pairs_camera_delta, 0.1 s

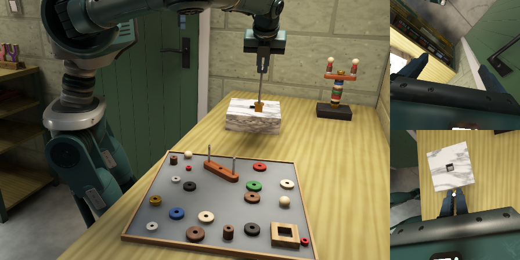R 201 -184 951, 10 61 79, 97 10 -20, 7. L -56 -437 1330, -1 92 40, -12 -40 91, 110. Base. Camera 436, 1 -92 -40

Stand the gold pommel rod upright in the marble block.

R: position x=+3 y=-15 z=+52 rotation rx=+0.1 ry=+0.3 rz=+0.0 grip=-7 | L: position x=+0 y=+0 z=+0 rotation rx=-0.1 ry=+0.0 rz=+0.0 | base forward=+0 left=+0 turn_left=+0.0
